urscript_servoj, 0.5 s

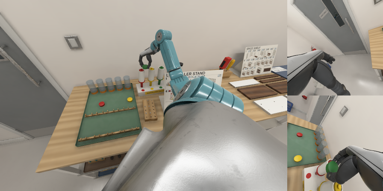R joints 21 51 37 89 50 -99 -21, 400 -609 273, 0 0 -100, 100 -7 0, 34, tips 16 22 124, 21 72 125, 4 72 125. L joints 105 56 -50 98 78 -109 35, 458 334 529, 0 0 -100, -100 0 0, 96, tips 15 12 123, 21 -106 124, 4 -106 125. Torso joints 419. Base. Head -58 46. Camera 78 -68 617, 37 -59 -72, -85 -53 0
servoj([0.3711, 0.8856, 0.6439, 1.5485, 0.8753, -1.7247, -0.3617]) # right
rq_move(163) # right
set_thumb([0.016, 0.022, 0.124]) # right
set_index([0.021, 0.072, 0.125]) # right
set_middle([0.004, 0.072, 0.125]) # right
servoj([1.8247, 0.9746, -0.8748, 1.7045, 1.3587, -1.9094, 0.6080]) # left
rq_move(0) # left
set_thumb([0.015, 0.012, 0.123]) # left
set_index([0.021, -0.106, 0.124]) # left
set_middle([0.004, -0.106, 0.125]) # left
set_torso([0.419])
set_base([0.000, 0.000, 0.0000])
set_head([-1.0146, 0.7991])

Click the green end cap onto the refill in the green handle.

servoj([0.2998, 1.0205, 0.8397, 1.2391, 0.8500, -1.6451, -0.5417]) # right
rq_move(202) # right
set_thumb([0.020, 0.053, 0.114]) # right
set_index([0.020, 0.050, 0.118]) # right
set_middle([0.005, 0.062, 0.122]) # right
